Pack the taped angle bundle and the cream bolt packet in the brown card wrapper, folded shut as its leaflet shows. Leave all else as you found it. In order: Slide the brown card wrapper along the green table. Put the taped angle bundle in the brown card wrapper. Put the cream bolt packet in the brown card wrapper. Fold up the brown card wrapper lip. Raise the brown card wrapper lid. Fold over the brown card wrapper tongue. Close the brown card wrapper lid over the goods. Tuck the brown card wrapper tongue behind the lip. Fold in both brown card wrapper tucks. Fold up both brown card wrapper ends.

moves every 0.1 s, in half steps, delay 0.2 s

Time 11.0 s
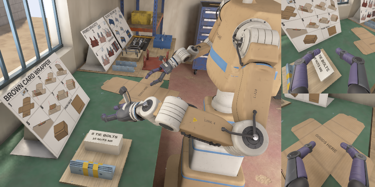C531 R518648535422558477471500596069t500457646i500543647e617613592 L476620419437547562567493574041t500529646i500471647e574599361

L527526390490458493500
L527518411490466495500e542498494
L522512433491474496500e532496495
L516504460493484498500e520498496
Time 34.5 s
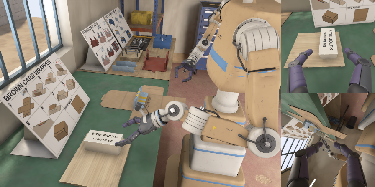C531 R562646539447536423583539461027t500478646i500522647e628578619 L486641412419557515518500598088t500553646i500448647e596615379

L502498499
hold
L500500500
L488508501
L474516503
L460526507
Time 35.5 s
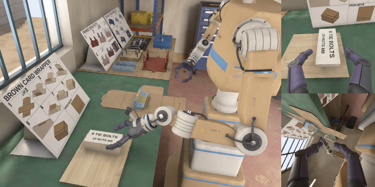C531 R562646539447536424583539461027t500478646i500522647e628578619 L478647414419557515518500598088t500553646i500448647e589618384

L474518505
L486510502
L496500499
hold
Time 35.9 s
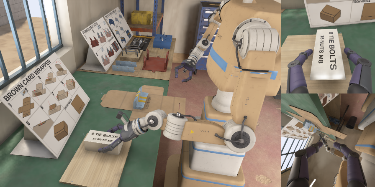C531 R562646539447536424583539461027t500478646i500522647e628578619 L469653415419557515518500598088t500553646i500448647e582619388

Lt500494500i500505500
Lt500488500i500512500
Lt500488500
Li500512500
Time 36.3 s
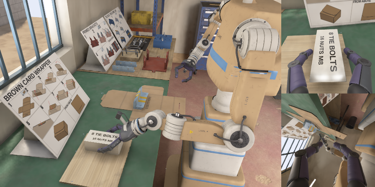C531 R562646539447536423583539461027t500478646i500522647e628578619 L469653415419557515518500598087t500552646i500449647e582619388

Lt500496500i500505500
Lt500497500i500500499
L502498499t500496500i500499500
Lt500494499i500511499
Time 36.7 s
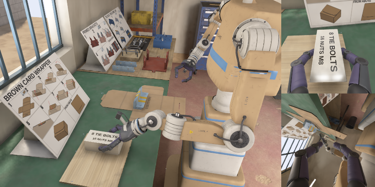C531 R562646539447536424583539461027t500478646i500522647e628578619 L469653415419557515518500598064t500540646i500460647e582619388

Lt500480495i500533492
Lt500467490i500551481
Lt500464487i500554476
Lt500462486i500554475
Lt500464487i500552477
Lt500466488i500550479
Lt500467489i500549480
R503498497501498502500 L502494499t500468490i500548482
R502504493506494513500 L503478497500504500500i500547482
R501510487512490521500 L501458498500508500500t500469490
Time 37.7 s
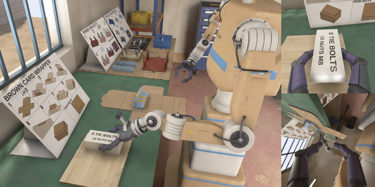C531 R562646539447536423583539461027t500478646i500522647e628578619 L469653415419557515518500598059t500537645i500461646e581619388

R500514485514486527500 L499436498501512502500e480482468
R500516485515486531500 L506424505502516501500e475476463
R499516484517486530500 L516428520502524499500e476476465
R499518484517486530500 L529442542500530500500e477480471
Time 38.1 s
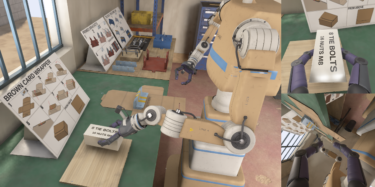C531 R562649536447534422578556472027t500478646i500522647e627582618 L469644415421557520525500597059t500537645i500461646e580617384

R500518485517486530500 L539466557500534500500e488486479
R500516485517486530500 L547486568500536500500e494492487
R501516483515486531500 L550492573500536500500e496496493
R499516484515486531500 L551494575502536501500e493496496
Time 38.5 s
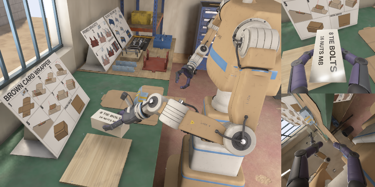C531 R561653533448532421564576488027t500478646i500522647e626587615 L476635426427558537546500589059t500537645i500461646e576613378

R498516484515486531500 L549494575502538501500
R499516484515486531500 L548494574500536500500
R500516485517488530500 L548494574500536500500
R500516485515488531500 L549492575502536499500
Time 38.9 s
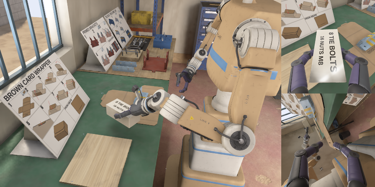C531 R561657529450529419545589504027t500478646i500522647e624592613 L488635442440557556568500573059t500537645i500461646e575613377

R499516484515486531500 L549494575502536499500
R499516484515488531500 L548494574500536500500
R500514485515488529500 L548494574500536500500
R501512487512490526500 L549494575502536499500
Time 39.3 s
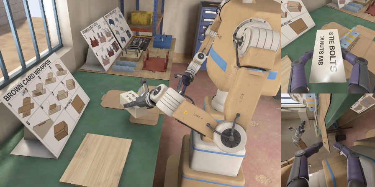C531 R560661525451527417522596519027t500478646i500522647e622596610 L499635459457558570585500552059t500537645i500461646e571613380

R500506492507494517500 L548494574502536499500
L549492575502536501500e459496532
R504498499 L546492574501536502500e454490530
L548496574500536500500e452488537
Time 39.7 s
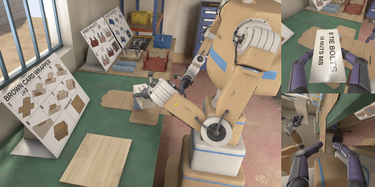C531 R560663523452526416505596527027t500478646i500522647e620599607 L510635476477557579596500528059t500537645i500461646e563613386

R502498499 L545502570500536500500e452486537
L540512561502534499500e459486537
L526536540502530499500e472492533
L514554521500526500500
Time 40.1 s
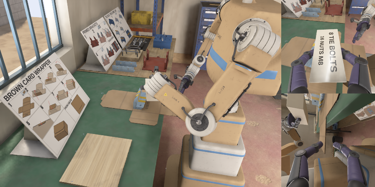C531 R560664523452526416505596527027t500478646i500522647e620599607 L520636492499557582600500501059t500537645i500461646e554611394

L506554505500518500500
L502538499500512500500
L503522497
hold
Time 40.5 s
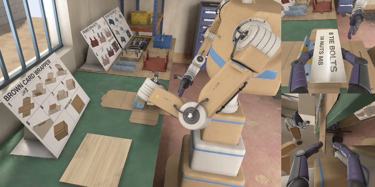C531 R560663523452526416505596527027t500478646i500522647e620599607 L523648497514557581599500483059t500537645i500461646e550610400

hold
hold
hold
L501504498
L501514498
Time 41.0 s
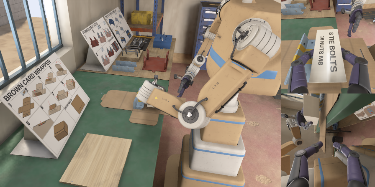C531 R560663523452526416505596527027t500478646i500522647e620599607 L524650497515557580598500482059t500537645i500461646e549610401

L503518497
L503516497t500476494i500537489
L501508498t500492499i500513498
Lt500501500i500499500
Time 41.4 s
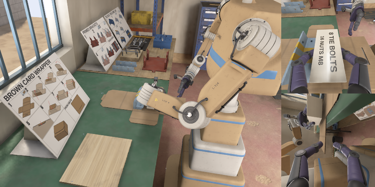C531 R560663523452526416505596527027t500478646i500522647e620599607 L524653497515557580598500482059t500537645i500461646e550610402

L501496498t500503500i500497500
Lt500504500i500495500
Lt500510500i500490500
Lt500510500i500492500
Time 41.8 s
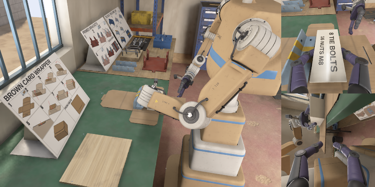C531 R560663523452526416505596527027t500478646i500522647e620599607 L524654497515557581598500482064t500540646i500459646e550611402

Lt500506500i500496500
hold
hold
Lt500499500
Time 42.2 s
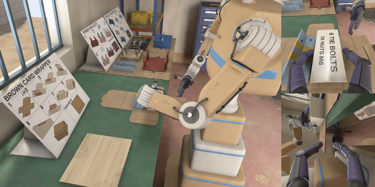C531 R560663523452526416505596527027t500478646i500522647e620599607 L524654497515557581598500482080t500549646i500452647e550611402

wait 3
L501482487
L497464476t500495500i500506500
L492450465501502504500t500489500i500512500
L484446459502502508500i500512500e485476461
L471458465505506517500t500490500i500511500e480470460
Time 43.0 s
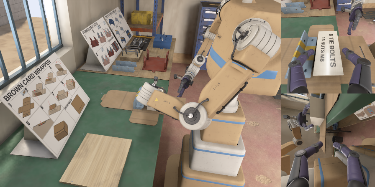C531 R560663523452526416505596527027t500478646i500522647e620599607 L523649493515558580598500482075t500546646i500454647e550610400

L455474473508508527500t500496500i500507499
L449488481509508533500t500484497i500524494
L451496487507508533500t500495500i500507499
L449498490506508534500t500484497i500521495
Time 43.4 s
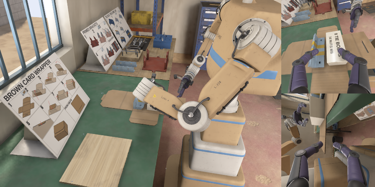C531 R560663523452526416505596527027t500478646i500522647e620599607 L516642487510556582597514479053t500536646i500466646e546605392

L452500491506508536500t500506502i500489503
L452502491504506536500
L449500490502506537500t500510502
L449498490502506535500
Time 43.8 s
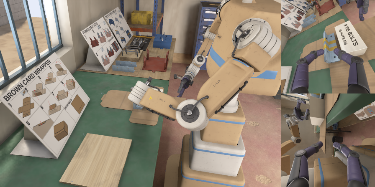C531 R560663523452526416505596527027t500478646i500522647e620599607 L503642485500553585587542474031t500526645i500478645e545603391

L452500491502504535500
L454500490500504535500
L452498491498504538500
L452498491498504536500
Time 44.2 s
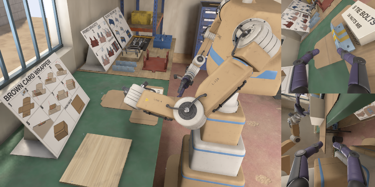C531 R560663523452526416505596527027t500478646i500522647e620599607 L492643483490550586571564471049t500533646i500467647e543601391

L452500491498504536500
L452500491495504535500
L452500491494504537500
L452498491494502537500
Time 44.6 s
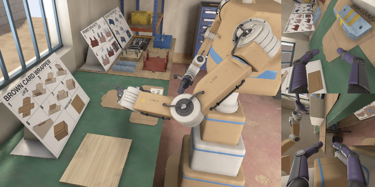C531 R560663523452526416505596527027t500478646i500522647e620599607 L480643482480547586550580468049t500533646i500467647e540599392

L454498490493502535500
L456498492490502532500
L463500494491502527500
L480498495496500516500
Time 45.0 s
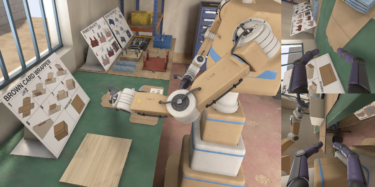C531 R560663523452526416505596527027t500478646i500522647e620599607 L469643480471544585526589463049t500533646i500467647e537597395

hold
L501496498499500502500
hold
hold
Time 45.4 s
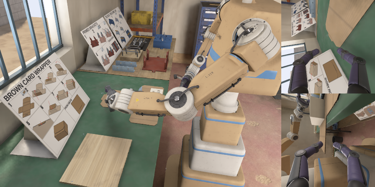C531 R560663523452526416505596527027t500478646i500522647e620599607 L465644479467543584517590460049t500533646i500467647e536596397

hold
R500498485
R496498472
R494498466
R496496466
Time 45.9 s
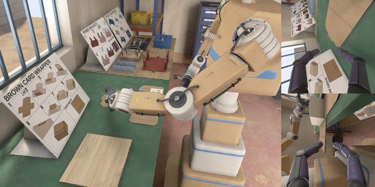C531 R560663522452526416505596526027t500478646i500522647e619600607 L464643479467544584516590460049t500533646i500467647e536596397

R496498466
R496498470
R497498482
hold
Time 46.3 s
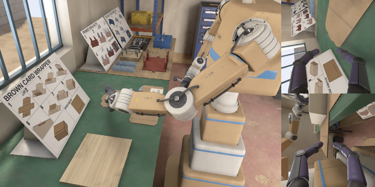C531 R558663515452526416505596526027t500478646i500522647e618603604 L464643479467544584516590460049t500533646i500467647e536596397

hold
R502496499t500505500i500495500
hold
Rt500505500i500495500
R502498499t500505500i500495500
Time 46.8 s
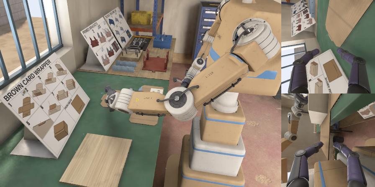C531 R558663513452526416505596527026t500478646i500521647e618604603 L464643479467544584516590460049t500533646i500467647e536596397

Rt500505500i500495500
Rt500505500i500495500
Rt500505500i500495500
Rt500505500i500495500
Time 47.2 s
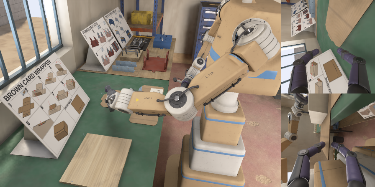C531 R558663513452526416505596527013t500485646i500515647e618604603 L464643479467544584516590460049t500533646i500467647e536596397

Rt500505500i500495500
Rt500505500i500495500
Rt500500499i500495500
Rt500513494i500482491
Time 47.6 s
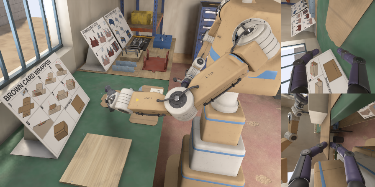C531 R558663513452526416505596527002t500491646i500510647e618604603 L464643479467544584516590460049t500533646i500467647e536596397

Rt500525485i500466476
Rt500534476i500456462
Rt500532477i500457463
R502496501499502498500t500532478i500456463
R501490502495504489500
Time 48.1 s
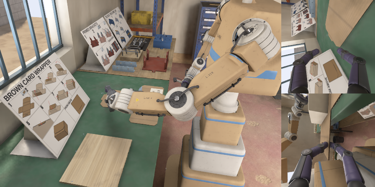C531 R558663512452526416505596526000t500494645i500506646e617604603 L464643479467544584516590460049t500533646i500467647e536596397

R499482502490506478500
R497476503486508473500e495488512
R495474504483510470500
R495472504481510470500
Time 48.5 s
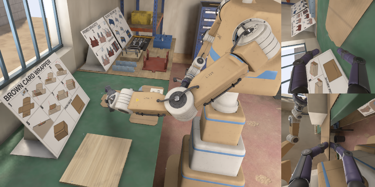C531 R558662512452526416511597524000t500494645i500507646e618604603 L464643479467544584516590460049t500533646i500467647e536596397

R494472502480510468500
R494474502482510468500
R492474502483510470500
R490476501483510471500
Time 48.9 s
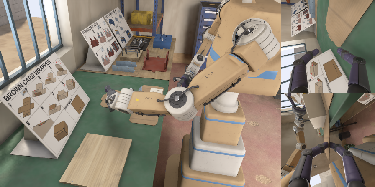C531 R557657513452526416534594510000t500494645i500507646e618601606 L464643479467544584516590460049t500533646i500467647e536596397

R488478501483510470500
R488480501481510470500
R486480502483512470500
R486480502483512470500
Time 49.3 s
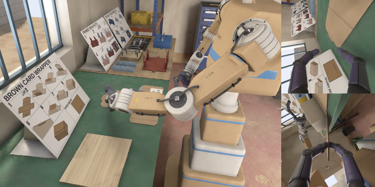C531 R555652513452526416558581493000t500494645i500506646e618600607 L465643479467544584516590460049t500533646i500467647e536596397

R484480502483510470500
R486482502483510470500
R486482502483510470500
R486484502483510470500
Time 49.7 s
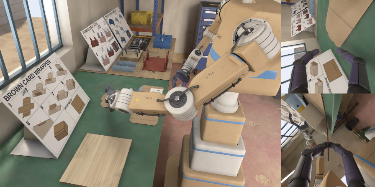C531 R552649514452526416574564478000t500494645i500506646e618599608 L465643479467544584516590460049t500533646i500467647e536596397

R486488502483510470500
R484488502483512470500
R484490502483512470500
R482490503483510470500
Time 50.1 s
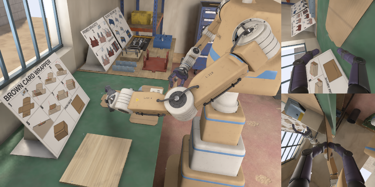C531 R548646514452526416584541465000t500493645i500506645e617598608 L464643479467544584516590460049t500533646i500467647e536596397

R482492503482510468500
R484492502482510468500
R484492502482512468500
R486492502482512468500
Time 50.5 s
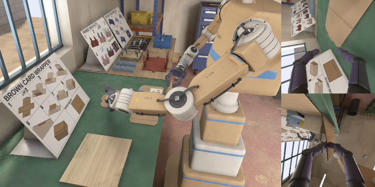C531 R545644515452526416588516455000t500493646i500506646e615599608 L464643479467544584516590460049t500533646i500467647e536596397

R486494502481512470500
R488496503481512470500
R490496503482512468500
R488498501482512468500
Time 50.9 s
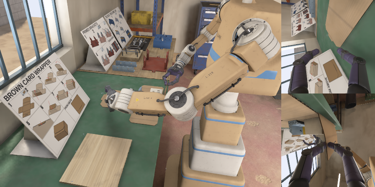C531 R541643516452526416586492449000t500492646i500506646e614599607 L464643479467544584516590460049t500533646i500467647e536596397

R490500503481512470500
R492500502480512468500
R490500503482514468500
R490500503482514468500
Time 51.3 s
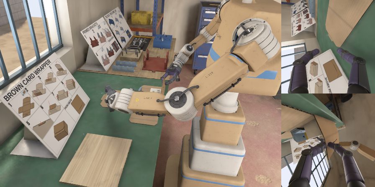C531 R538642516453526416576463446000t500491647i500506646e613600607 L464643479467544584516590460049t500533646i500467647e536596397

R492500502482512468500t500535475i500457464
R494502502482512468500
R494502502482514468500
R496502501482514468500
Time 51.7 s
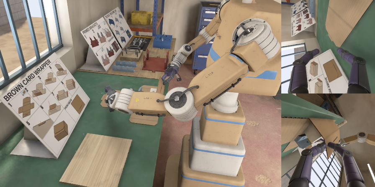C531 R536643517453526416561440448000t500491647i500506646e612601605 L464643479467544584516590460049t500533646i500467647e536596397

R496504501482512468500
R496504501483512470500
R496504501484514467500e497502497
R496504501484514467500
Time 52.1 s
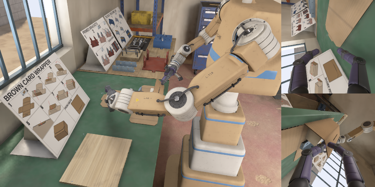C531 R534644517453525415540421454000t500492647i500506646e611603604 L464643479467544584516590460049t500533646i500467647e536596397

R496504501483512470500
R499506502482512468500
R501506502484512467500
R501506502484512467500
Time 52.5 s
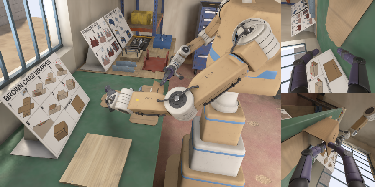C531 R533645517452525416517409463000t500492646i500506646e611603603 L464643479467544584516590460049t500533646i500467647e536596397

R501506502485510469500
R501506502485510471500
R501506502487510475500
R501504502493508483500
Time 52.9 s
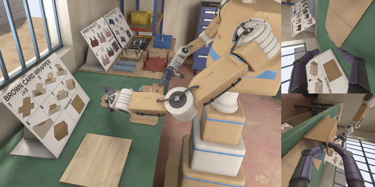C531 R532647517452525416495404474000t500493646i500506646e611605602 L464643479467544584516590460049t500533646i500467647e536596397

hold
hold
hold
R504498501t500526484i500465476
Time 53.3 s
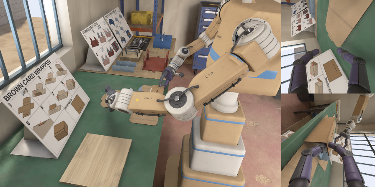C531 R532648517452526416479404483000t500493645i500506646e612606601 L464643479467544584516590460049t500533646i500467647e536596397

Rt500509496i500486494
R504496501t500499500i500501500
R504494501t500497500i500503500
R504494499t500495500i500504500
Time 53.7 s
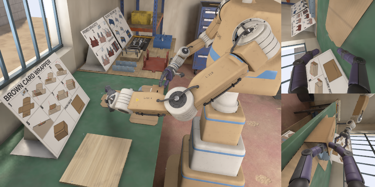C531 R532647518452526416478404483000t500493646i500507646e612606601 L464643479467544584516590460049t500533646i500467647e536596397

R504494499t500490500i500507500
R504494499t500492500i500507499
R504494501i500506499
R508492514i500505499
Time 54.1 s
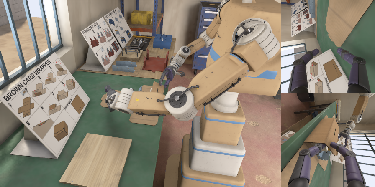C531 R533647518452526417478404483012t500485646i500515647e613605601 L464643479467544584516590460049t500533646i500467647e536596397

R513490532t500493500i500509500
R510488543t500484500i500519499
R496488545501502502500i500519499
R462490534504504501500i500516499
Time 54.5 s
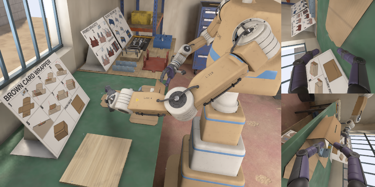C531 R535645522451526417478404482028t500479646i500524646e615603604 L464643479467544584516590460049t500533646i500467647e536596397

R425492522508508500500i500502500
R406494512510510499500i500495501
R401494512510510499500
R401494512512510499500
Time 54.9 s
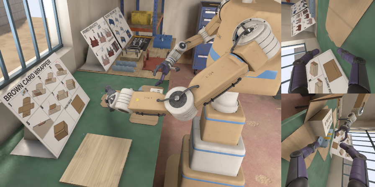C531 R526644529449529419478405480056t500467646i500540645e611601605 L464643479466544584516590460049t500533646i500467647e536596397

R401494512512510499500
R401494512510512497500i500499500
R399494512512512497500
R405494511512510497500
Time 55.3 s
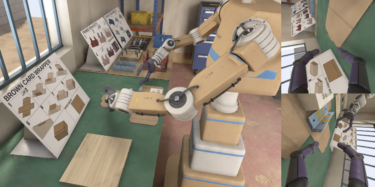C531 R501644533443536426475407474050t500467646i500534646e595602600 L464643479466544584516590460049t500533646i500467647e536596397

R413494510510510497500
R434496509508508498500
R454496505506506498500
R476496503504504501500
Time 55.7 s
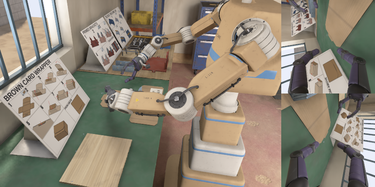C531 R482643536439542432471409470050t500467646i500534646e578598592 L464644479466544584516590460049t500533646i500467647e536596396

hold
L504496501
hold
hold
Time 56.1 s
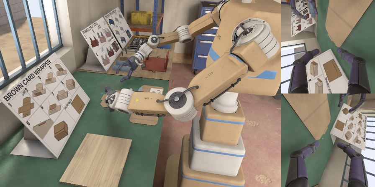C531 R475643537438544435470410468050t500467646i500534646e573596589 L464643479467544584516590460049t500533646i500467647e536596396

hold
hold
R504496501
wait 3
R501504496 L503504503
R497512490 L501512510
